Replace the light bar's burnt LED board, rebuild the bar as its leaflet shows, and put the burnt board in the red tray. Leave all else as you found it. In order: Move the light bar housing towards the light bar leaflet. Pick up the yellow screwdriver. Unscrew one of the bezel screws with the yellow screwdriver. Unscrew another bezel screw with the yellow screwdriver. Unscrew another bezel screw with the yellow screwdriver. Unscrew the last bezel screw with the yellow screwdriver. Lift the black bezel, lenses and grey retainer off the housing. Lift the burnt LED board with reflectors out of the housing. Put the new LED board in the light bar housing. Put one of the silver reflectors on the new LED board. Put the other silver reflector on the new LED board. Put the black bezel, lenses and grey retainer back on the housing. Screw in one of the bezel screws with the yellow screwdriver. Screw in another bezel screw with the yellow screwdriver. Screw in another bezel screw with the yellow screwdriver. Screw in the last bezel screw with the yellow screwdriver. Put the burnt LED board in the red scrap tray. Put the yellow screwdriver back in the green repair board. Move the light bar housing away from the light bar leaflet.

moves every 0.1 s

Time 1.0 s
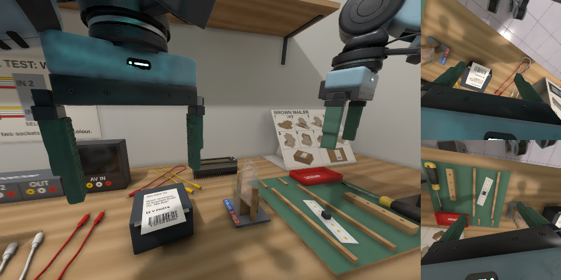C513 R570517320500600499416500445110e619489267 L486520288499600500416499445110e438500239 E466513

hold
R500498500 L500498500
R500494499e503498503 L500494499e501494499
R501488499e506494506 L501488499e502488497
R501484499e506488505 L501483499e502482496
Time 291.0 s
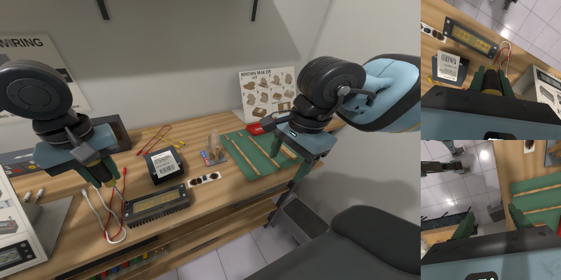C539 R552572312500600499464501593075e627534298 L443572301500600500414500450029e390511244 E479539

L498502500501555501500
L498502500501556501500e496511502
L498502501500556500500
L498502501500556501500e497508501
L498502501501555501500
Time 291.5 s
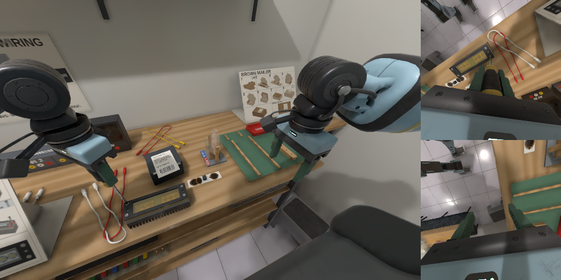C539 R552572312500600499464501593075e627534298 L443571301500600500412500548029e389516245 E479539

L498502501501555501500
L498502502501556500500e498510503
L498502502501556500500
L499502502501555501500
L500502502501556501500e500507503
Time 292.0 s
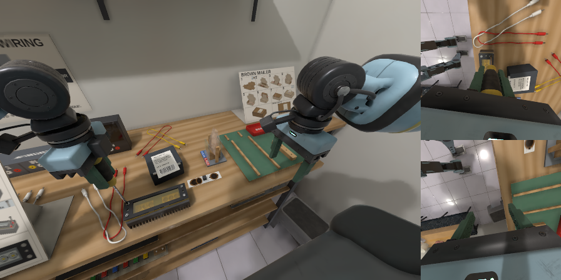C539 R552573312500600499464501593075e626534298 L443572302500600500496500600029e387522247 E479539

L500502502501556500500
L500502502501555500500
L500502502501555500500e499508502
L500502501501556500500
L501502501501556500500e499508502
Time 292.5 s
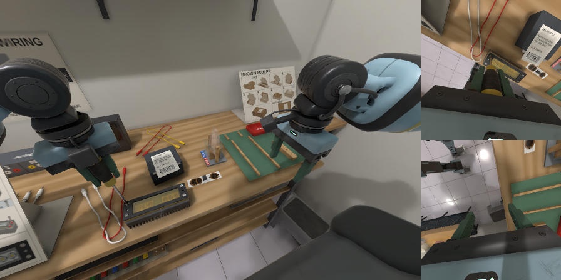C539 R552572312500600499464501593075e626534298 L443571302500600500578500563029e387525248 E479539

L501502501501556500500
L501502500500553500500e501506502
L500502500500537500500
L500502500500518500500
L499498500500493500500
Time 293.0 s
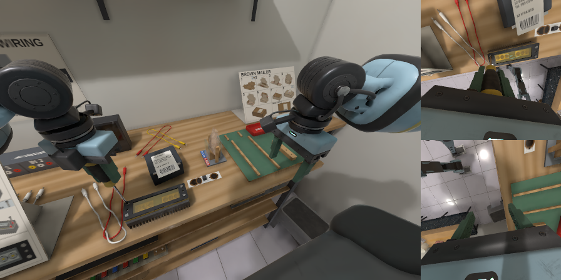C539 R552573312500600499464501593075e626534298 L443572302500600500600500494029e387529249 E479539

L499494500500472500500e500492497
L499493500500455500500e501488497
L499496500500445500500e501489497
L499499500500442500500e500492497
L499501499499441500500
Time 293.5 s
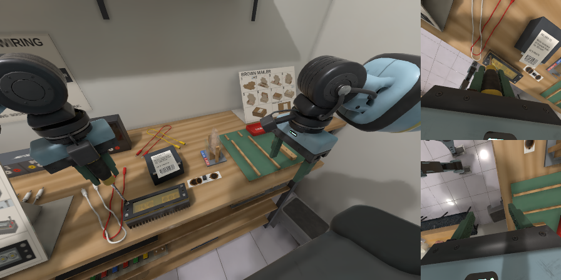C539 R552572312500600499464500593075e627534298 L443570302500600500565500576029e387524248 E479539

L499500499500441500500e500493497
L499500499500440500500
L500499499500441500500e501489496
L500500499499441500500
L500499499499441500500e502489497
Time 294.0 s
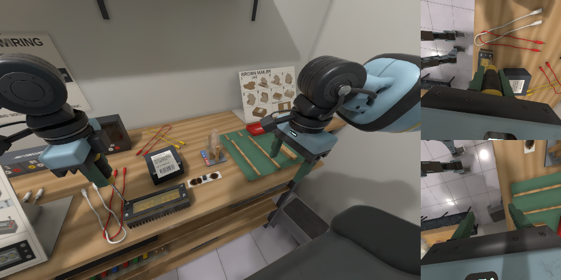C539 R552572312500600499464501593075e626534298 L442570301500600500461500592029e388519246 E479539

L501500499500440499500
L501500499500440500500e502490497
L501500499500441500500
L501499500500441500500e504487497
L501500500500441499500
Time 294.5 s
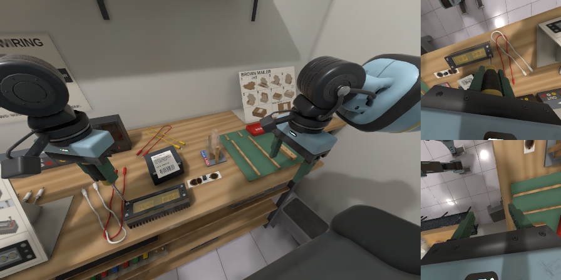C539 R552573312500600499464501593075e627534298 L443570301499600500400499505029e389514245 E479539

L501499500500441499500e505487497
L502500499499440500500
L502500500499440500500
L501500501500440500500e506487497
L501499501500441500500
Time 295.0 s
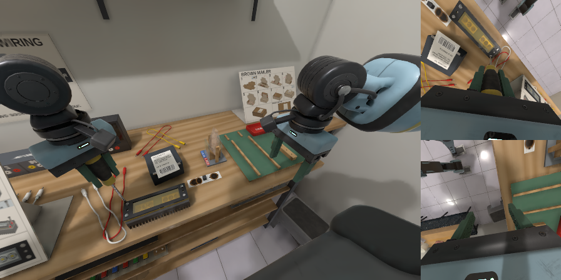C539 R552572312500600499464501593075e627534298 L443570301500600500452500412029e392507243 E479539

L501499501500444500500e507486497
L500500501500456500500
L500502501500470500500
L500505500500485500500
L500506500
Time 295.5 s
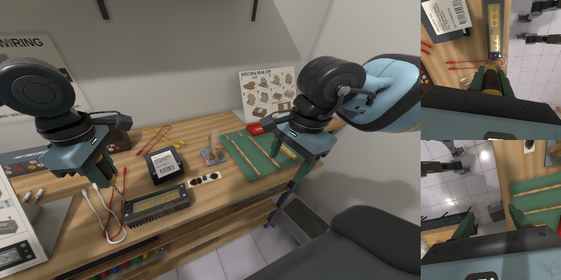C539 R552572312500600499464501593075e627534298 L444571301500600500509500400029e395503243 E479539

hold
L500502500
hold
hold
L499502500500520500500e498503500
L499502499500541500500
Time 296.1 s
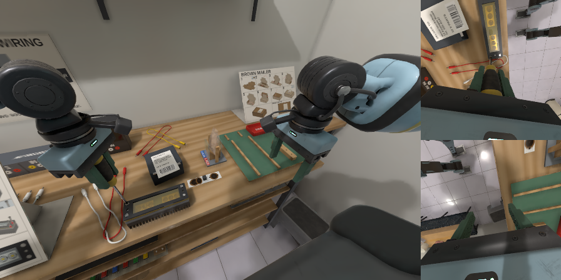C539 R552572312500600499464501593075e626534298 L443571301500600500489500401029e394504243 E479539

L499502499500552500500
L499502499500557500500e493513502
L498502499500560500500
L498502499501560500500e493514502
L498502500501561500500
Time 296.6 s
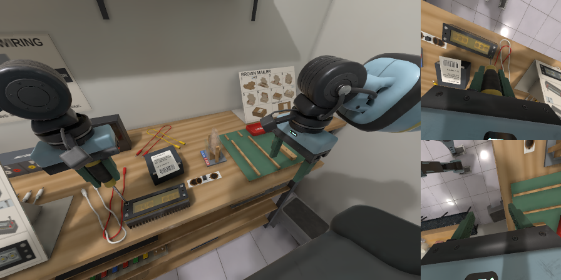C539 R552572312500600500464500593075e626534298 L443572301500600500408500461029e390511244 E479539

L498502500500561501500e496511503
L498502501500560501500
L498502501501560501500e497510502
L498502501501560500500
L498502501501560500500e497510502
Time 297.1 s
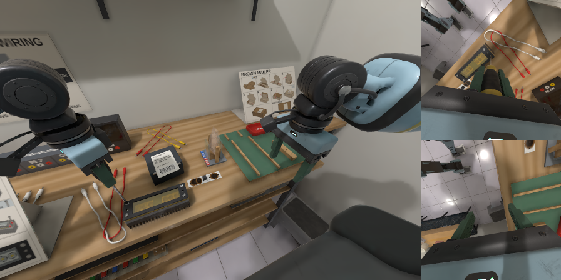C539 R552572312500600499464501593075e626534298 L443571301500600500425500566029e388517245 E479539

L498502502501560501500
L499502502501561501500
L499502502501560501500e499509503
L499502502501560500500
L500502502501560500500
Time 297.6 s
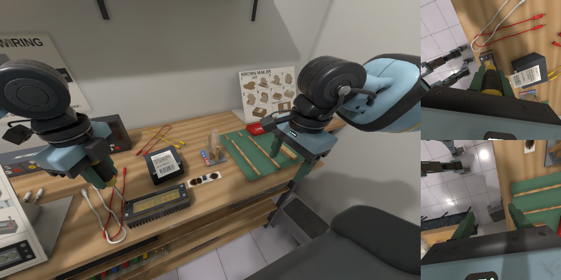C539 R552572312500600499464501593075e626534298 L442571302500600500526500596029e387522247 E479539

L500502502501560500500e500507503
L500502501501560500500
L501502501501560500500
L501502501501560500500e500508503
L501502500500557500500
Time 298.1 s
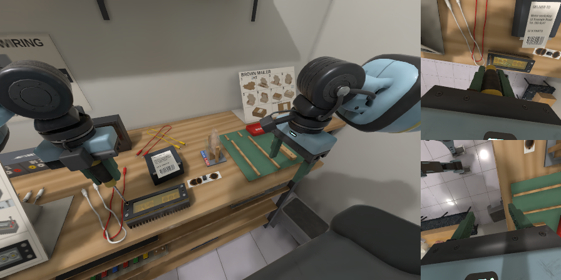C539 R552573312500600499464501593075e626534298 L443572302500600500595500530029e387527249 E479539

L501502500500541500500
L500502500500520500500
L499498500500493500500
L499494500500472500500e500492497
L499493500500456500500e502488498
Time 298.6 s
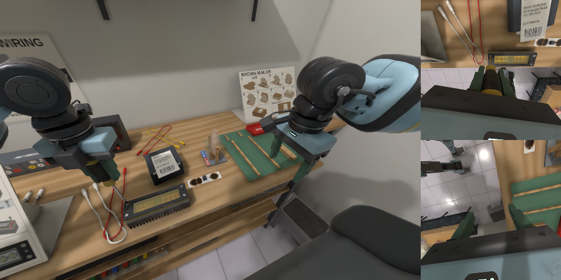C539 R552573312500600499464501593075e627534298 L443570302500600500598500521029e388526249 E479539

L499496500500446500500e501489497
L499499499500441500500e501490497
L499500499500440500500
L499500499499441500500
L500499500500441500500e500491496
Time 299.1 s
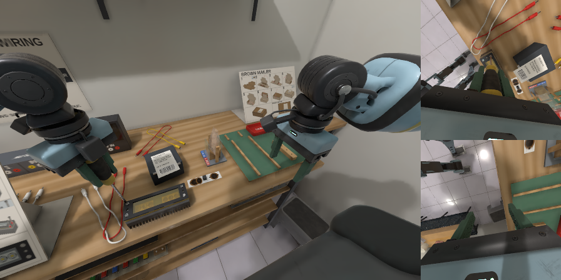C539 R552572312500600499464501593075e627534298 L442570302500600500525500597029e388522247 E479539

L500500499500441500500
L500500499500441500500e501489496
L500500499500441499500
L500500499499440499500e502490497
L501500499499441500500
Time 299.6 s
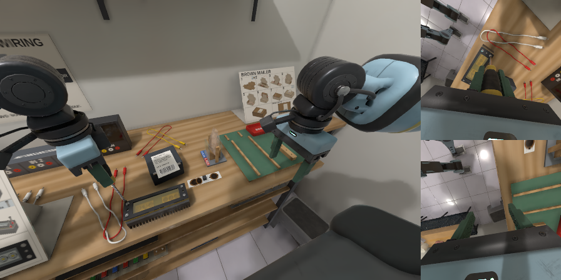C539 R552573312500600499464501593075e627534298 L442570301500600500424500565029e388517245 E479539

L501499499500441500500e504489498
L501500499500440500500
L501500499500440500500e504488497
L502500500500441500500
L502499501500441499500e506486497
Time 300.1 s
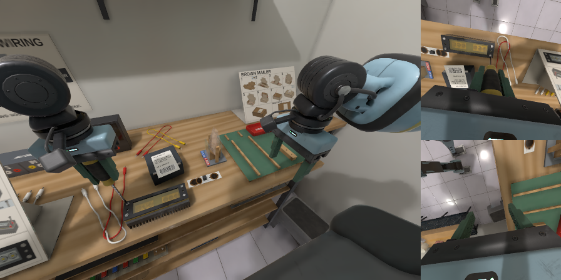C539 R552572312500600499464501593075e627534298 L443570301499600500408499461029e391511244 E479539

L501499501500441499500
L500499500500440500500e507486497
L501500500499440500500
L501500501500443500500
L500501501500456500500
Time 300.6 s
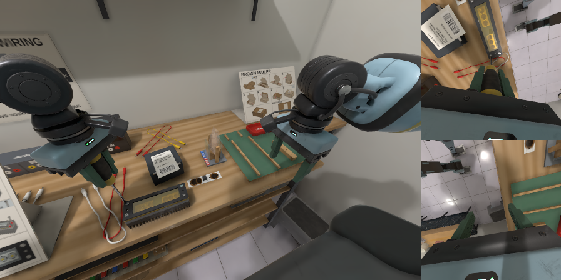C539 R552572312500600499464501593075e626534298 L443570301500600500490500400029e394504243 E479539

L500502501500471500500e499502501
L500504500500485500500
L500506500
hold
L500502500
hold
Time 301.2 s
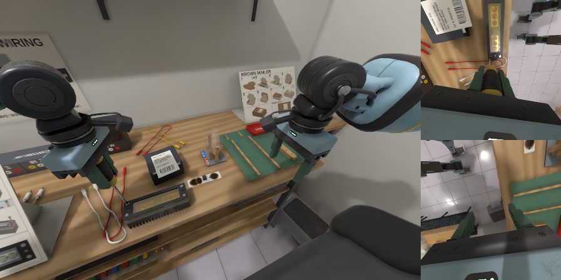C539 R552572312500600499464501593075e626534298 L444572301500600500510500400029e394505243 E479539

hold
L499502500500525500500
L499503499500549500500e494511502
L499503499500559500500
L499503499500560500500
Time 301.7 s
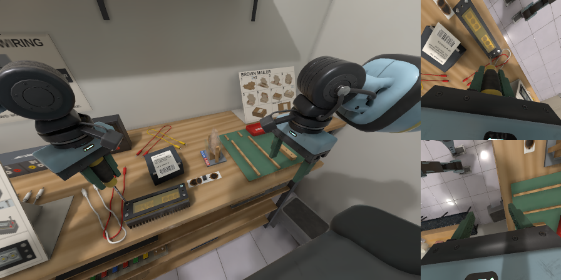C539 R552572312500600499464500593075e626534298 L444572301500600500454500411029e392509244 E479539

L498503499500560500500e494513502
L498503499500560500500
L498503500501559500500
L498503500500560501500e496511502
L498503501500560501500
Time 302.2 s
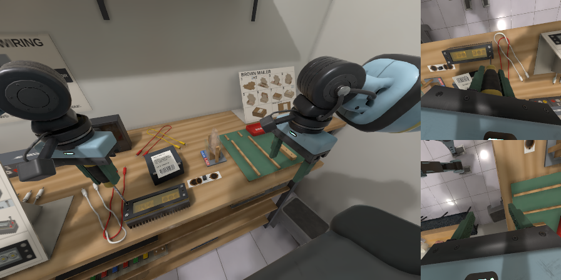C539 R552572312500600499464501593075e627534298 L443572301500600500401500512029e389515245 E479539

L498503501500560501500e497510502
L498503501501560500500
L498503501501560500500e497511502
L499503502501560501500
L499503502501560501500e499509503
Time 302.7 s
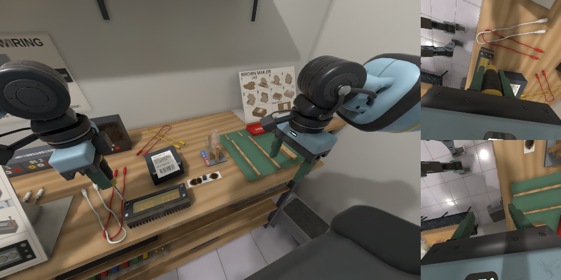C539 R552572312500600500464500593075e626534298 L443572301500600500466500594029e387521247 E479539

L499503502501560500500
L499503502501560500500e498510502
L500503502501560500500
L500503502501560500500e499508502
L501503501501560500500
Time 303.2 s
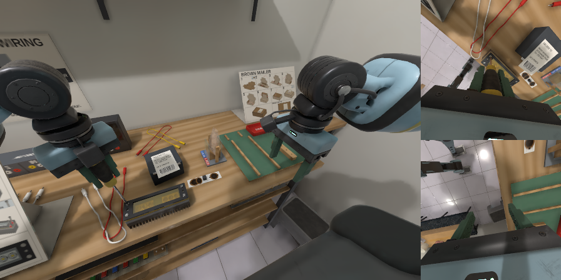C539 R552572312500600499464500593075e626534298 L443572302501600500569500572029e387525248 E479539

L501503501501560500500e501508504
L501503501501560500500
L501503500500560500500e499508502
L501503500500560500500
L501504500500556500500e500507502
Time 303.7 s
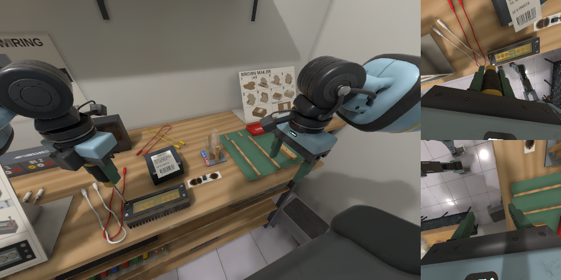C539 R552572312500600499464501593075e626534298 L443572302500600500596500472029e387529250 E479539

L500504500500536500500
hold
hold
hold
L500503500500499500500
L500501500500497500500
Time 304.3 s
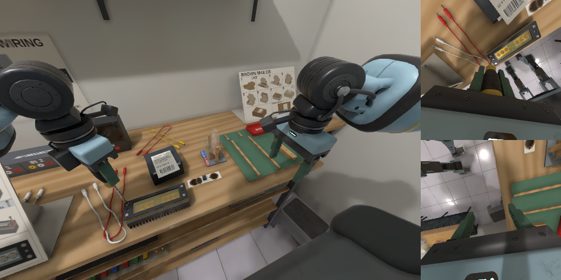C539 R552573312500600499464501593075e626534298 L443572302500600500589500454029e387530250 E479539

L500497500500494500500
R499500501 L499491500500493500500
R495502502 L499483499500494500500
R488504504 L498479496500495500500
R475508508 L491479489500493500500
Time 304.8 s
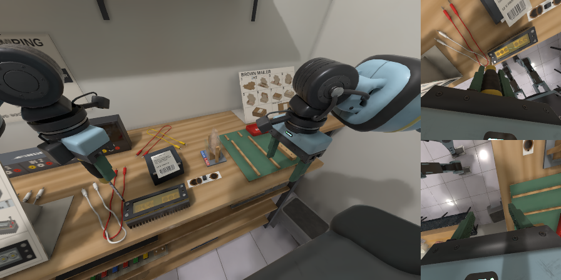C539 R550573313500600499464500593075e624534300 L443566301500600500593500464029e387527249 E479539

R463513513500501500500 L483482479500489500500e486491479
R453516516e460495529 L474488468500484500500e478493467
R449517517 L469491461499481500500e475497460
R447517518 L467493457499479500500e474501454
R447518518 L467494456500478500500e476504451
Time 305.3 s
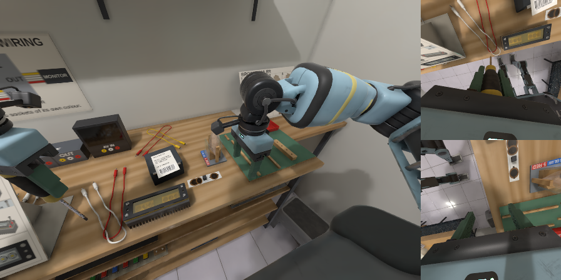C539 R525581321501600499465501594075e602533315 L429559284500600500600500494029e376524231 E479539

R449518518 L466493456500478500500e479505448
R450518517 L466493456499478500500e483506448
R452519516 L468493459499479500500e487507450
R456521515501501501470 L471493462499481500500
R468522512 L478496472499486500500
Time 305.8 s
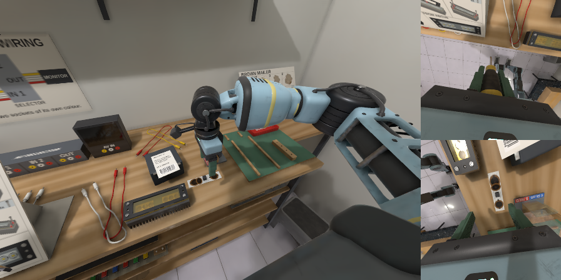C539 R499592331500600500465501594074e576536323 L412556262500600501594500533029e368528204 E479539

R480522508 L486498482499491500500
R490517505 L494498491
R496511503 L498499498500499500500
hold
R500501500500500500500 L500500500
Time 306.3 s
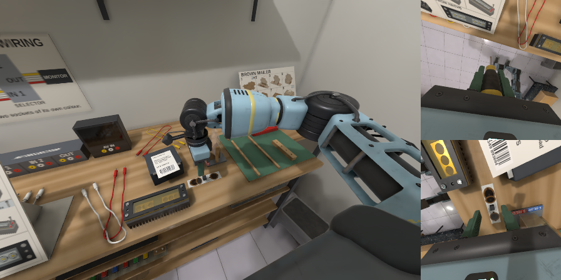C539 R493600333500600500465500594045e570540324 L407555257500600500591500541029e367530198 E479539

hold
R500500500
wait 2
R502504501500500500480
R504509501
R508517503
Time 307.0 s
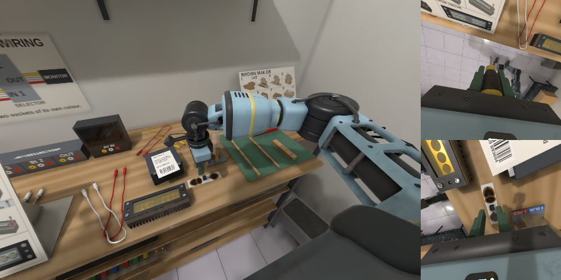C539 R494603333500600500465500594025e571541324 L408555257500600500591500540029e367530198 E479539

R510522504
R509524503
R507522503
R503517501
R501512501500501500500
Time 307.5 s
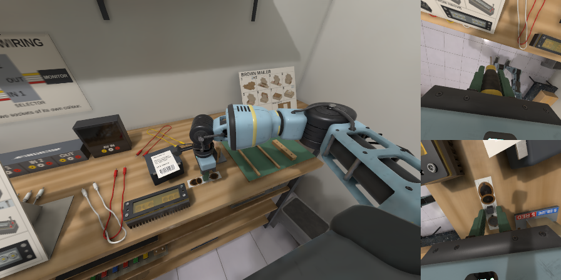C539 R498613335500600500465500594025e574547324 L408555257500600500591500540029e367530198 E479539

R500507500
hold
hold
R500500500
hold
hold
R500500500500500500475
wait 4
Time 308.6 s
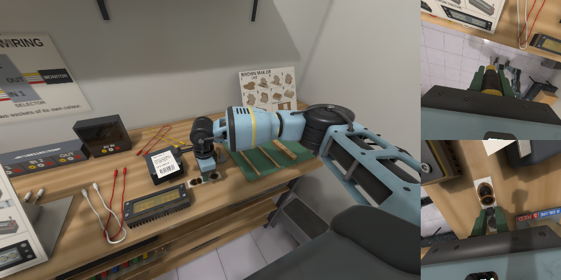C539 R498615335500600500466500594014e574548324 L408555257500600500591500540029e367530198 E479539

hold
hold
hold
R500498500
R500495500
R500488500
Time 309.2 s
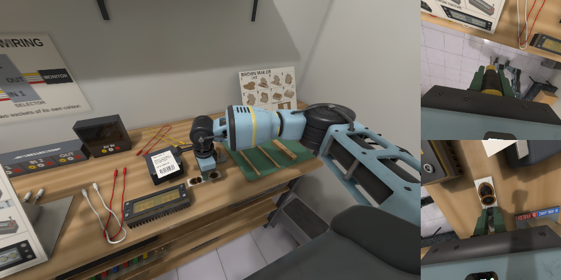C539 R498613335500600500466500594013e574548324 L408555257500600500591500540029e367530198 E479539

R500479500
R500469500
R500460500
R503459499e502478499
R506462498e506478498
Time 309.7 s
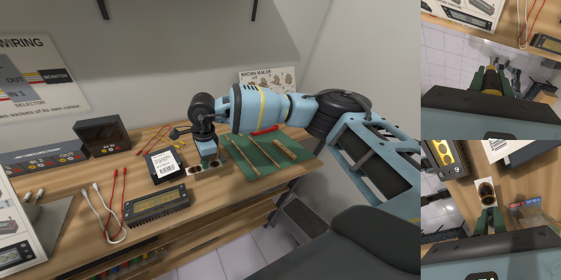C539 R498595334500600500466500594013e575539323 L408555257500600500591500540029e367530198 E479539

R517471496500499500500
R532481493
R545491490
R551497488499499500500
R553500487
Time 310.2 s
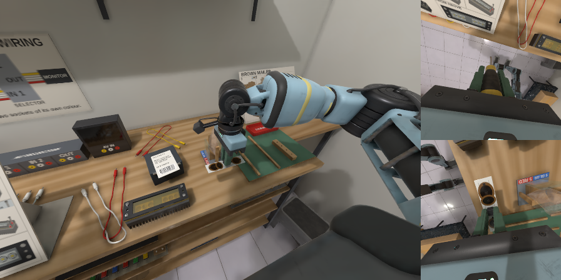C539 R516587330499600500465500594013e593535319 L408555257500600500591500540029e367530198 E479539

R554500487500499499500
R554500487500499499500e551502474
R551500488e548501471
R542501490500499500500
R530500493
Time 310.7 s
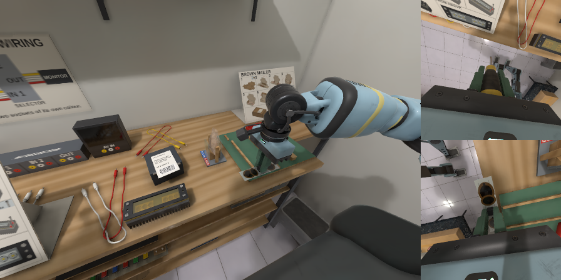C539 R545588323499600500463499593013e619537305 L408555257500600500591500540029e367530198 E479539

R518500496499499499500
hold
hold
hold
hold
B500498500
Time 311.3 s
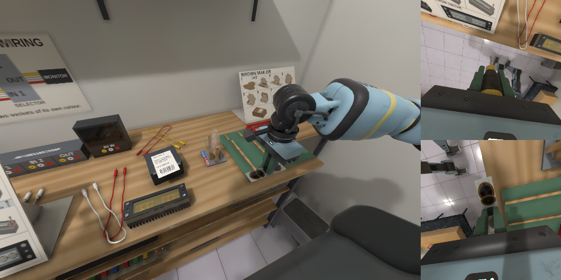C539 R548587323500600500462501593013e623538302 L408555257500600500591500540029e367530198 E479539

B501494500
B503489500
R502501501 B504484500
B506478500
B507473500
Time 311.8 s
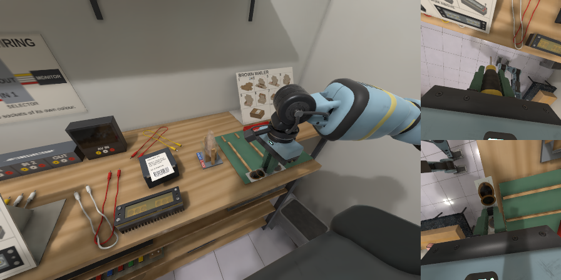C539 R548587323500600500463500593013e623538302 L408555257501600500591499540029e367530198 E479539

B507470499
B508467499
B508465500
B509465500
R500500500 B509465500
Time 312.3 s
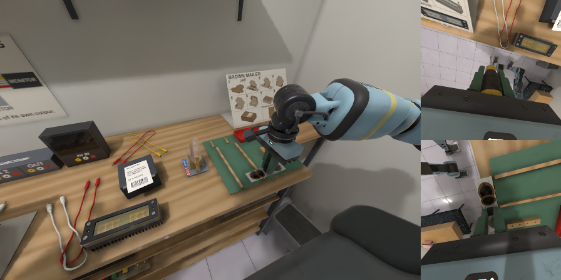C539 R548588323500600500462500593013e623538302 L408555257500600500591500540029e367530198 E479539

B508465499
B508467499
B507471500
B506475500
B505479500
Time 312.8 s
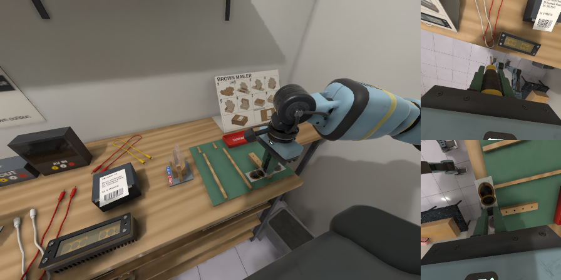C539 R548588323500600499462500593013e622538302 L408555257500600500591500540029e367530197 E479539

B504484500
B503489500
hold
hold
hold
